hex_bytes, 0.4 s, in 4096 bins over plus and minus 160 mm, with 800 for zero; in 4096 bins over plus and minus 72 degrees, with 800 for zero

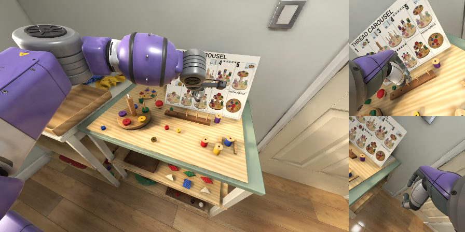R 466 205 199, 0 100 0, 17 0 99, 12, tips 17 28 106, 18 66 108, 6 43 74, -10 40 66. L 101 307 405, 2 100 4, -33 4 -94, 0, tips 16 -39 122, 17 -56 123, 6 -44 73, -10 -40 64. Base. Head 20 43. Camera 437, 0 68 73, 100 0 0

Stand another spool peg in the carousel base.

800800800800800800DED8008008008008008008008008008008008005FF72E9747D07ED802EF78008008007FE80780C8037FF7F2800800800800800800800800
